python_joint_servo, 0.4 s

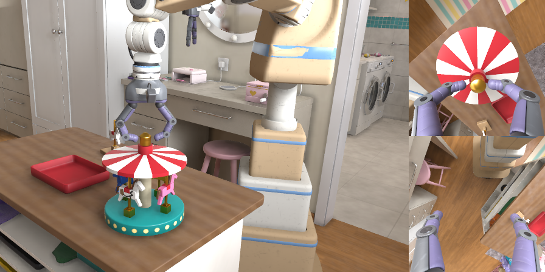R joints 127 23 -103 105 -84 33 80, 364 -186 1093, 0 0 -100, 0 100 0, 126, tips 0 -74 146, 0 74 147. L joints 113 69 -128 91 -73 8 -44, 342 524 901, 0 0 -100, 90 44 0, 36, tips 0 27 130, 0 -26 131. Torso joints 519. Base. Camera 113 1317 1177, 11 -95 -30, -99 -13 5
right.servo_j([2.220, 0.401, -1.793, 1.825, -1.460, 0.568, 1.391])
right.gripper.move(0.126)
right.move_thumb(0.000, -0.074, 0.146)
right.move_index(0.000, 0.074, 0.147)
left.servo_j([1.981, 1.207, -2.240, 1.582, -1.266, 0.133, -0.765])
left.gripper.move(0.036)
left.move_thumb(0.000, 0.027, 0.130)
left.move_index(0.000, -0.026, 0.131)
torso.move(0.519)
base.move(0.000, 0.000, 0.000)

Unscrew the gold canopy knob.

left.servo_j([2.011, 1.199, -2.287, 1.591, -1.248, 0.139, -1.655])
